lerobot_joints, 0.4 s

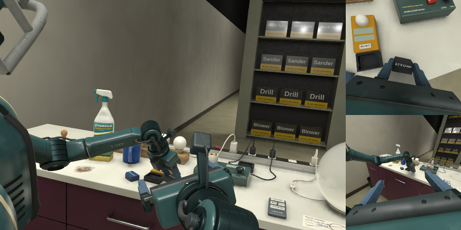R joints 26 30 -9 131 -87 65 -38, 385 -58 1162, 22 97 -11, 94 -18 28, 110. L joints 48 45 -34 82 -141 79 34, 618 402 950, 52 16 -84, 30 -95 0, 51. Torso joints 413. Camera 146 -499 1368, 44 88 -19, 90 -44 7
{"right_j1.pos": 26.4, "right_j2.pos": 30.0, "right_j3.pos": -8.8, "right_j4.pos": 130.9, "right_j5.pos": -87.1, "right_j6.pos": 64.9, "right_j7.pos": -38.2, "right_grip.pos": 100, "left_j1.pos": 48.0, "left_j2.pos": 45.4, "left_j3.pos": -33.9, "left_j4.pos": 82.4, "left_j5.pos": -140.8, "left_j6.pos": 79.4, "left_j7.pos": 34.3, "left_grip.pos": 46, "t1.pos": 413.0}

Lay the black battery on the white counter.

{"right_j1.pos": 26.4, "right_j2.pos": 30.0, "right_j3.pos": -8.7, "right_j4.pos": 130.9, "right_j5.pos": -87.2, "right_j6.pos": 64.8, "right_j7.pos": -38.2, "right_grip.pos": 100, "left_j1.pos": 45.6, "left_j2.pos": 43.9, "left_j3.pos": -35.2, "left_j4.pos": 81.9, "left_j5.pos": -142.7, "left_j6.pos": 75.3, "left_j7.pos": 34.9, "left_grip.pos": 38, "t1.pos": 413.1}
